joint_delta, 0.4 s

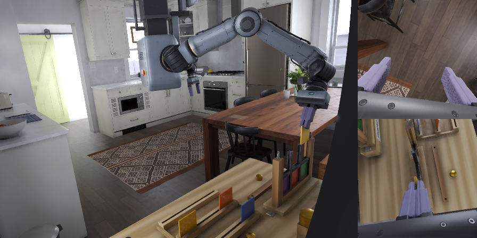R joints -56 140 -7 68 -68 44 68, 355 -687 247, -49 -21 -85, -40 91 0, 3. L joints -15 105 6 131 -66 5 -97, 347 388 219, 10 -9 -99, -79 -61 -2, 94. Torso joints 598. Base. Camera -281 -1336 520, 26 93 -26, 95 -29 -8

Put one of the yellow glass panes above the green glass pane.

R434483537482536478537497 L499500501500500500500500 B500500500
